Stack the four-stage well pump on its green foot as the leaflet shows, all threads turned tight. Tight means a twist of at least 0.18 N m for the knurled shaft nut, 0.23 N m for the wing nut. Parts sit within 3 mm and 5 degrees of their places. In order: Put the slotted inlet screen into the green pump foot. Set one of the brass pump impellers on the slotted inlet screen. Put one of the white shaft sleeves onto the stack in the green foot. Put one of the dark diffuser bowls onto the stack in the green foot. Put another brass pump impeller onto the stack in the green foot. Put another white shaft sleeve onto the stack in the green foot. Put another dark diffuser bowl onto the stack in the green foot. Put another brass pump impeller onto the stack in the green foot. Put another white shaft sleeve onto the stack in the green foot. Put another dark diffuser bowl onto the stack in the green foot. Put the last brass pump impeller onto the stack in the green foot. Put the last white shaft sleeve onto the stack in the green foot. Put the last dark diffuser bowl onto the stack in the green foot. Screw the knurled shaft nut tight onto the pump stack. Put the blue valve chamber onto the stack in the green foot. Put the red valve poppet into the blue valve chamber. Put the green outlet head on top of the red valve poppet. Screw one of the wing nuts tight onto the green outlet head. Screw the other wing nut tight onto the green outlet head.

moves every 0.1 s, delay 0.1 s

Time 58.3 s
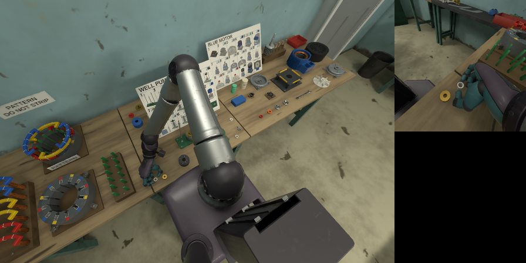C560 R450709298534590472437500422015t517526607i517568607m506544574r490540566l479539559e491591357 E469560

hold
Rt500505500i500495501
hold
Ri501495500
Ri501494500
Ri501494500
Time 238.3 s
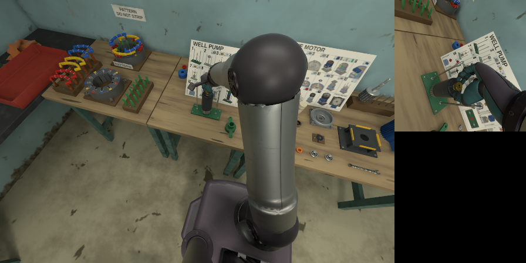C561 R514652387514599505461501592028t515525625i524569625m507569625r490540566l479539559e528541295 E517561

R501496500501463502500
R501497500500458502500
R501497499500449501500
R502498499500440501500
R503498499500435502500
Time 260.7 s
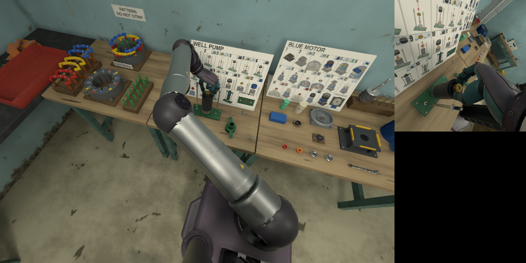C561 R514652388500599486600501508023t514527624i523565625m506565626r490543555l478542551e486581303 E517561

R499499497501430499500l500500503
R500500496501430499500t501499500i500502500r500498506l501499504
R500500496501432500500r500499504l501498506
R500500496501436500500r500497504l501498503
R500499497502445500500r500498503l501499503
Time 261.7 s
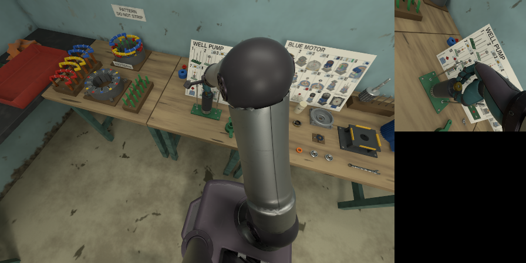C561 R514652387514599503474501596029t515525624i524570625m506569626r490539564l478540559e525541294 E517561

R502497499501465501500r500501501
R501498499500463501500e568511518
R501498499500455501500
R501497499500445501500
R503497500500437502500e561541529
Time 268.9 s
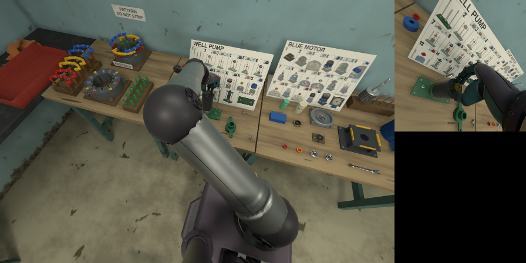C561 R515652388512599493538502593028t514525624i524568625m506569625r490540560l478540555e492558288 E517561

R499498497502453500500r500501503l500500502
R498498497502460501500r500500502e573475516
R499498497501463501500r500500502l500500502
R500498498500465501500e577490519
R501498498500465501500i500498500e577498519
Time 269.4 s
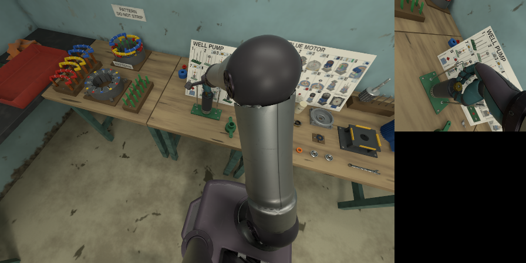C561 R514652387514599503476501597029t515525624i524570625m506569625r490540565l478540558e524542294 E517561

R501498498500465501500l501499501
R501498499501464501500e569511517
R501498499500457501500
R501498499500449501500
R503497499500441502500i500498500
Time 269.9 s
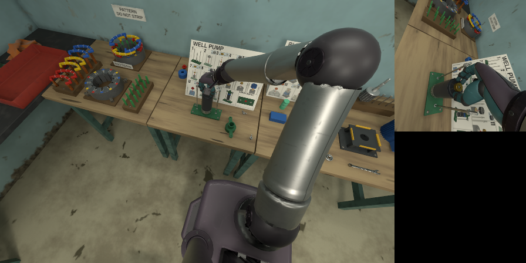C561 R514652387510599510423501563029t515525624i524569625m506569625r490540566l479539559e554544302 E517561

R504497500500435502500e549547532
R503497500500431502500e528552538
R500500498499429501500i500501500m501502500
R502500500499430500500
R503500500499430500500
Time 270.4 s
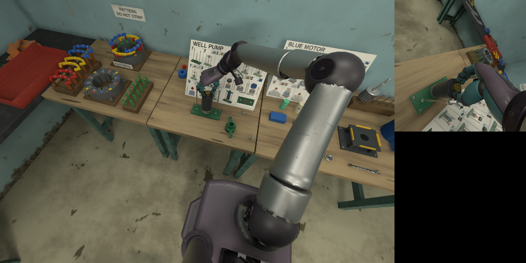C561 R514652387496599514405500469028t515525624i524568626m506569625r490540566l479539559e573563316 E517561

R503499501499430500500
R502499501499430500500
R502499500499443499500
R501499498499466499500
hold
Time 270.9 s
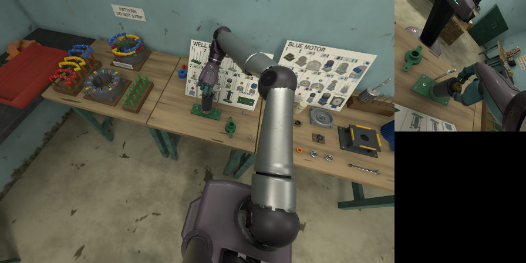C561 R514652388486599504474500404029t515525624i524569626m507569625r490540566l479539559e556584331 E517561

hold
hold
hold
hold
Rt500505500i500494500m500495500
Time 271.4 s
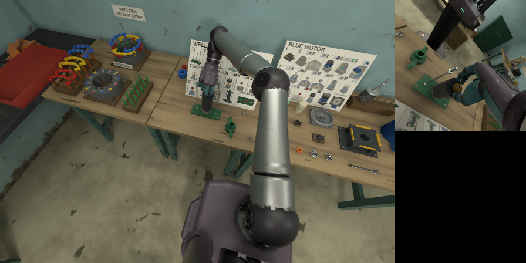C561 R514652387486599503480500402029t515525624i524569626m507569625r490540566l479539559e553586332 E517561

R501499499
R501499499500499500500t500505500i500494500m500495500
Rt500504500i500494500m500495500
Rt500499500i500499500m500495500
Rt500506498i499496498m500497498
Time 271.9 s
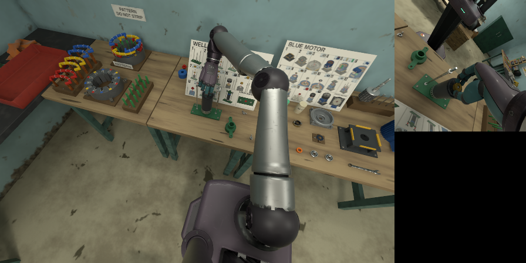C561 R514652387486599503480500402019t515529625i524563626m507564625r490540566l479539559e552587332 E517561

Rt502519493i498490496m499493496r500500498l500501498
Rt503529488i497485494m499488493r500500497
R500499499500504500500t502523492i498488496m499490496l501500497
R500499498501523500500r500500497l501500498
R500499497501544500500i498487496m500490496r500500497l501500498
R500498497501559501500t503524491i498486495m500489495l500500498
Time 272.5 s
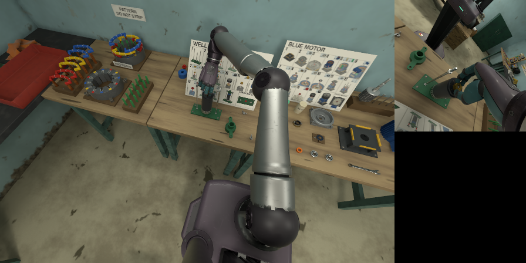C561 R514652387487599504473500404015t515532624i524562625m506562625r490540562l479539556e555585332 E517561

R500499497500564501500t503527489i497484494m500487494r500500497l500500498
R499499497500565501500t504530487i497483494m499486494l500500498
R499499497500566501500r500501497l500501498
R499499498500566501500l500501498
R499499498501566501500
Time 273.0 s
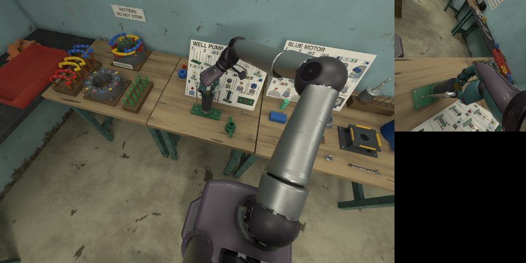C561 R514652387496599513406501466014t515532624i524561625m506562624r490540559l479540553e572567318 E517561

R499499499501565501500t504531486r500501499l500501499e475451464
R499500499501564500500
R499500499501557500500
R500499499501549500500r499501499l500501499
R500500500501543500500e432480481
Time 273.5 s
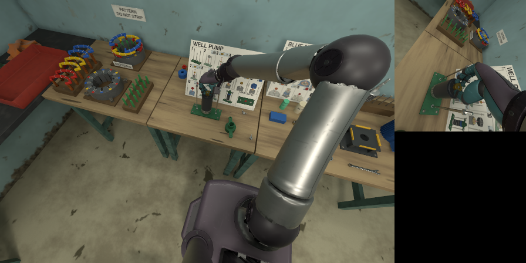C561 R514652387508599510419500559014t514532624i524561625m505562625r490542557l478541552e561546304 E517561

R500500500501539499500
R500500500500537499500e422494482
R501500500500535499500
R501500500500535499500e421510481
R501500500500538498500e416519480
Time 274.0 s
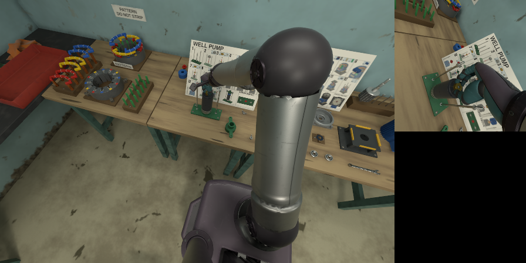C561 R514652387511599504468500595014t514532624i524561625m505562625r490542556l478542551e531541296 E517561

R501500500500542498500
R502499501499547498500
R502499501499554498500e422552488
R502499501499561498500t505530487i496483493m500486493r500501500e435558499
R502498501500565497500
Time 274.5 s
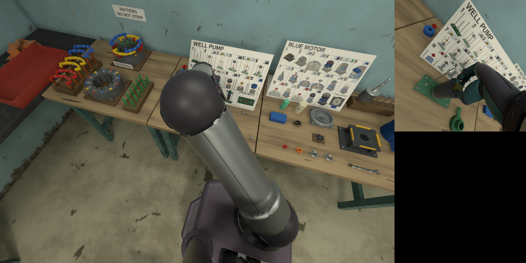C561 R514652388511599496525501597014t514532624i525561625m506562625r490542556l478542551e497553288 E517561

R503498500499566497500
R503499500499566498500
R503498499498566499500t509531486i497485494
R503498497498566499500
R504498495498560499500t510532486i498489495m499483492
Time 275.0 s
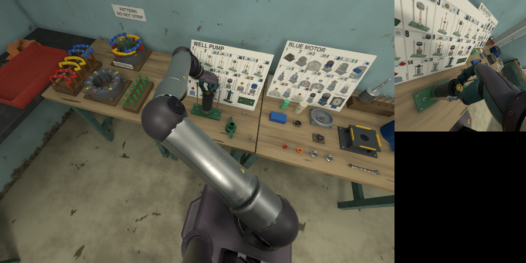C561 R514652389502599488597501524014t511531624i523557624m507564625r490543556l478542551e485577299 E517561

R503498494498544499500
R501498493497526500500t504529487m498482492
R497499492t496516492i499490496m497485493
Rt496512495i498487496m497487494
Rt496507498i498489497m499490496
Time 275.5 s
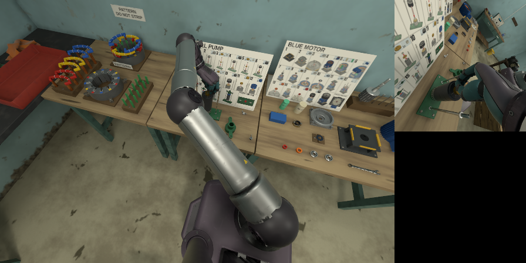C561 R515651388496599488594500465000t522550617i523556624m507558624r490543556l478542551e493587314 E517561

Rt497502499i498491497m500493497r500500501l501499501
Rt496497501i499493497m500496498l501499502
Rt496495502i499494498m499498499r500499502
Rt496489504i500499499m499502500l500500502
R495504496499492501500t495481506i500507500m500508501r500498506l501498505
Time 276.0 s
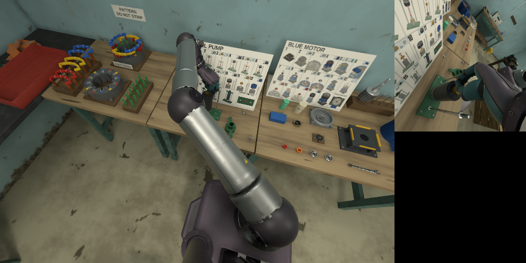C561 R515651388496599488593499463000t520549618i523557625m507557624r490543557l478541552e494587314 E517561

R495504497499472501500t494476506i500510500m500511501r500499504l500499503
R495504497499452501500t493472507m500511502l500499502
R496504497499438500500t492467508i500505501m500512502r500500502l500500502e468469448
R496505495499433500500t493466506i500502500m500508501
R494506494499432499500t494466505m500501500r500500502
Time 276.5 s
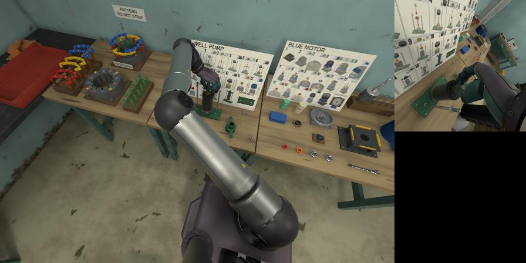C561 R515650389500599487600501507011t518542620i523568625m506569625r490541562l478540556e487579304 E517561

R494507493499432499500t494466504m500498500r500500502l500500502
R495507493499432498500t495468503
R498502495501433498500t500499501
R499499495501438499500t503515500r500499501l501499501
R499500496501443499500t503518500
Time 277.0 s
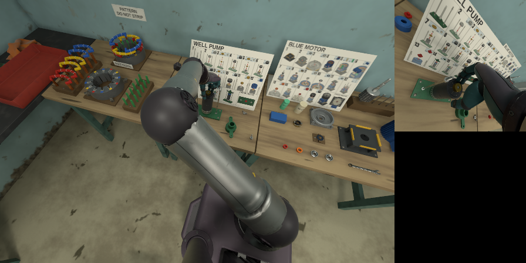C561 R515652388511599493546501589048t512506625i523569625m506569626r490541565l478540559e492557288 E517561

R499499497501450499500t502511499
R499498498501456499500e579474518
R499498497501461500500i501499500
R499498498500463500500t500501500i501498500e577492519
R500498498500463500500
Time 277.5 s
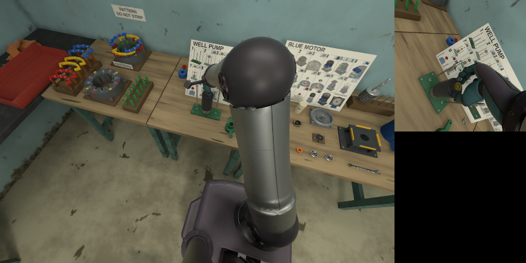C561 R514652387514599502480500598030t515524624i523570625m506569626r490540566l479539560e525541294 E517561

R500498498500462500500e575507519
R501498499501461500500
R500498499500458501500e567521519
R501499499500449501500i499498500
R502498499500440501500
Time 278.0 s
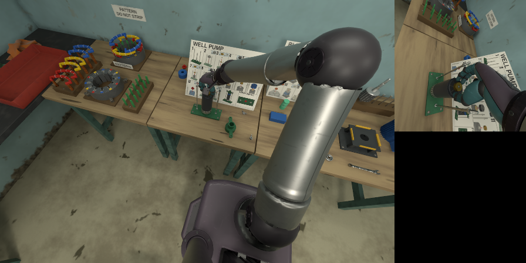C561 R514652387510599510427501568029t515525624i524569625m506569626r490540566l479539560e556544302 E517561

R503498500501434501500i499500500
R503498500500439501500
R501500498500459501500i500501500m501501500
R501500499500480500500
hold
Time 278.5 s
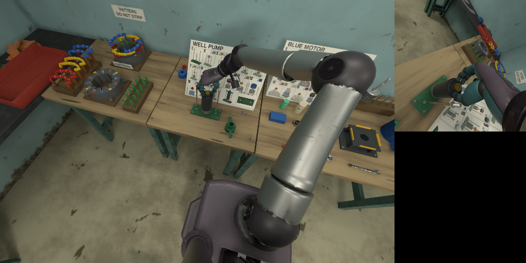C561 R514652387499599514400500491029t515525624i523568625m506569626r490540566l479539560e575562313 E517561

hold
hold
hold
Rt500503500i500497500m500497500
Rt500506500i500495500m500495500
Ri500495500m500495500
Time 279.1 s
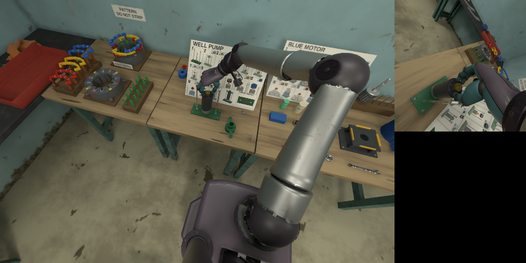C561 R514652387498599514401500485028t515525624i523568625m506568625r490540566l479539560e575563315 E517561

Rt500505500i500495500m500494500
Rt500502500i500495500m500494500
Rt500503499i500498499m500498499
Rt502516495i499493497m500493496r500500498l500501498
Rt503528489i498488495m499488493r500500497l501500497
Rt504533485i498484494m499484492r500500497l501500497
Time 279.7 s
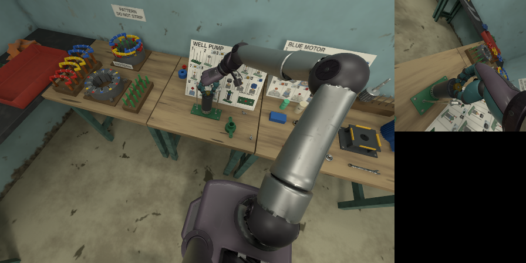C561 R514652387498599514401500485016t515531624i524562625m506563625r490540565l479539559e575563315 E517561

R500498499500514500500t504532486r500500497l501500497
R499498499500533500500r500500497
R499498498500549500500r500500497l500500498e481462473
R499499499501556500500t507532486i496486495r500500497l500500498
R499499499501556500500
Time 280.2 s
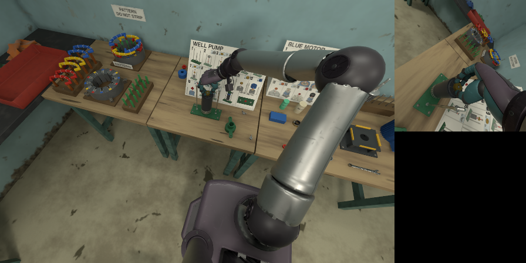C561 R514652387503599513401500517014t511532624i525560625m506562625r490540561l479539555e573556310 E517561

R500499501501554500500t511532486m499483492r500501497l500501498
R501499501501546500500
R502498501501533500500t516532486i497489496l500501498
R502498500501519500500
Rt519532486i497489495r500501499l500501499
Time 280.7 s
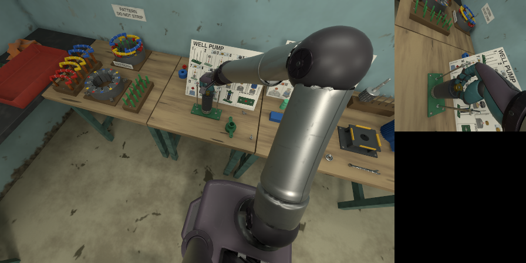C561 R514652387510599508441500581012t506533623i524558624m505562625r490541557l478540552e550542300 E517561

hold
R502498500t520532486i497487495r499501499l500501499
hold
hold
Rt520531485i495485494r500502499
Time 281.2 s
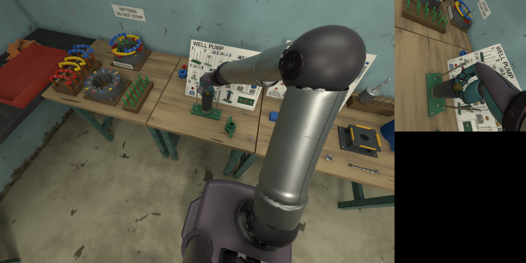C561 R514652387511599508444500583012t508534623i526559625m505562625r490542556l478542551e546541299 E517561

hold
hold
R501498500500501499500t511517494i497492497m500491496r500499500
R501495500t499500500i501500500m501500500
R501482500t499498500i501502500m500502500
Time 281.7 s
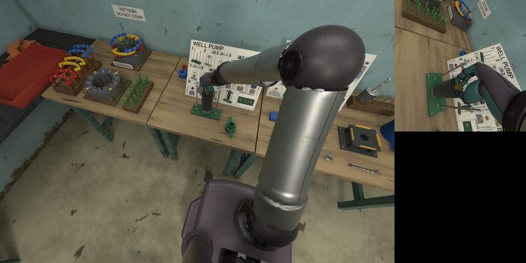C561 R514652387511599507444500583013t509533623i525561625m505562625r490543556l478542551e546541299 E517561

R500467499t499497500i501503500m500505500
R500456497t502492500i500506500m500508500r500499502l500499501
R500456497t504493500i498506500m500504500r500499503l501498505
R500469498t505495500i498504500m501502500r500499507l500499504
Rt504499500r500499506l501498504
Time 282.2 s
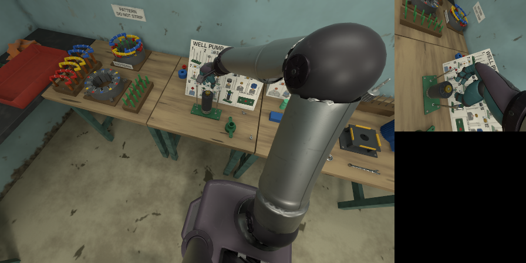C561 R514637387512599508445500583027t511525623i525567625m505569625r490541558l478540554e543537291 E517561

Rt503500501l501499504
R501499499i499501500r500499503l501499504
Rr500500502
Rr500500502
hold
R500497499
R501490499e500491501
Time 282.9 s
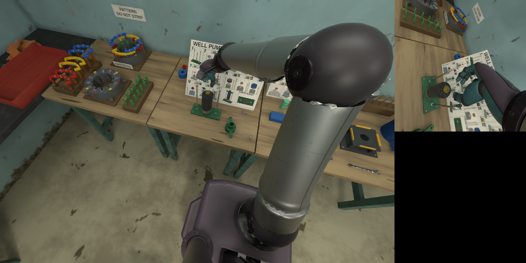C561 R514635387512599507445500583029t515525624i524569625m506569625r490540565l479539559e543536290 E517561

R501481499e500482501
R501473498e500475500
R500470498e500474499
R500471498e500474499
R501477499e500476502
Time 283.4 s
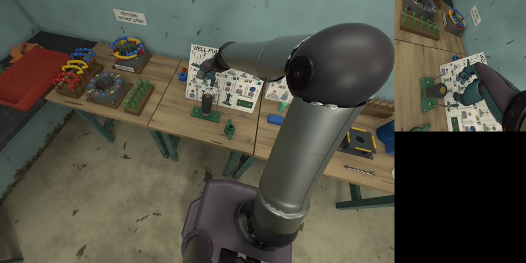C561 R514634387512599507445500583029t515525624i524569625m506569625r490540566l479539559e543535289 E517561

R501487499e500484503
hold
hold
hold
hold
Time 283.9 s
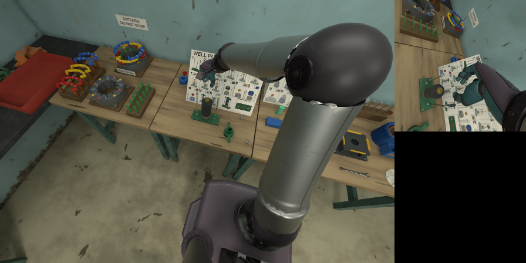C561 R514635387512599507445500583029t515525624i524569625m506569625r490540566l479539559e543536290 E517561

hold
B502504500
B506512500
B510522500
B514531500
B518539501
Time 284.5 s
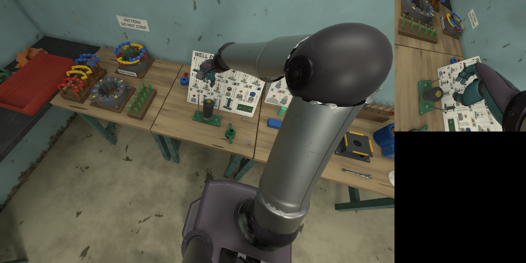C561 R513635388511599508445500583029t515525624i524569625m506569625r490540566l479539559e542536290 E517561

B521546501
B524552501
B526556500
B527559500
B528562500
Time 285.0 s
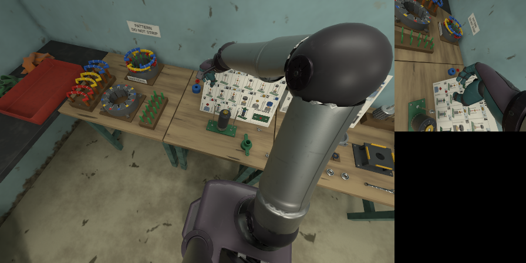C561 R514635387512599508445500583029t515525624i524569625m506569625r490540566l479539559e540536292 E517561

B528563501
B528561501
B527559501
B525555501
B523550500
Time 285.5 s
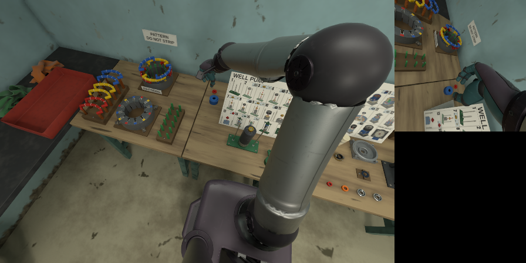C561 R514635387512599507445500583029t515525624i524569625m506569625r490540566l479539559e543536289 E517561

B520543500
B517536500
B513528501
B508519500
B504509500
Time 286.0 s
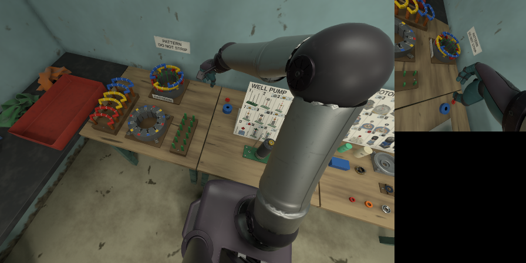C561 R514635387512599507445500583029t515525624i524569625m506569625r490540566l479539559e544535289 E517561

hold
hold
hold
hold
hold
